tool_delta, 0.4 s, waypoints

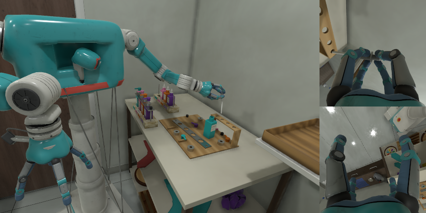R -227 328 308, 0 100 0, 75 0 66, 126, tips 0 -73 123, 72 0 123, 0 72 123, -72 0 123. L 340 288 864, 96 28 4, 6 -33 94, 16, tips 0 15 122, 17 0 122, 0 -14 123, -13 0 122. Base. Camera 542, 2 40 92, 100 -4 0

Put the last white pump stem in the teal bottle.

R500500500t500500500i500500500m500500500r500500500 L496474455476495542485t500492497i487503494m498513494r513503493 B500500500
